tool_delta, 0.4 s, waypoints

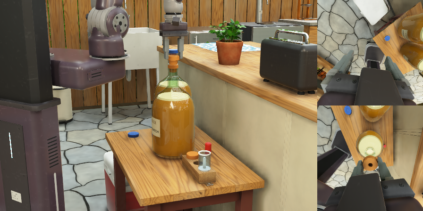R 53 229 1559, 0 100 0, 97 0 25, 44. L -254 226 1841, 0 100 0, 85 0 -53, 94. Base. Camera 615, 0 26 97, 100 1 0

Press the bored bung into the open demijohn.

R500500550500500501490 L500500500 B500500500
